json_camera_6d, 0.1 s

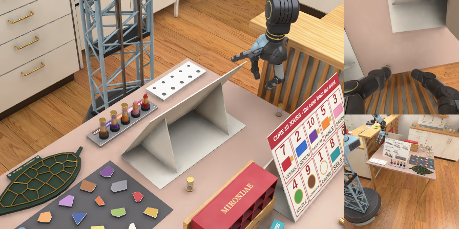R 312 -122 1562, -5 69 72, -56 -62 55, 37, tips 0 -32 176, 30 124 157, 0 28 178, -30 125 157. Base. Camera 1982, 2 -74 -68
{"arm": {"position": [0.312, -0.122, 1.562], "rotation": [-0.826, 0.377, -0.419, -0.561, -0.619, 0.549], "gripper": 0.037, "thumb": [0.000, -0.032, 0.176], "index": [0.030, 0.124, 0.157], "middle": [0.000, 0.028, 0.178], "ring": [-0.030, 0.125, 0.157]}, "base": [0.000, 0.000, 0.000]}

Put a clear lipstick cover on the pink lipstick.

{"arm": {"position": [0.356, -0.082, 1.585], "rotation": [-0.828, 0.375, -0.417, -0.559, -0.610, 0.561], "gripper": 0.037, "thumb": [0.000, -0.032, 0.176], "index": [0.030, 0.124, 0.157], "middle": [0.000, 0.028, 0.178], "ring": [-0.030, 0.125, 0.157]}, "base": [0.000, 0.000, 0.000]}
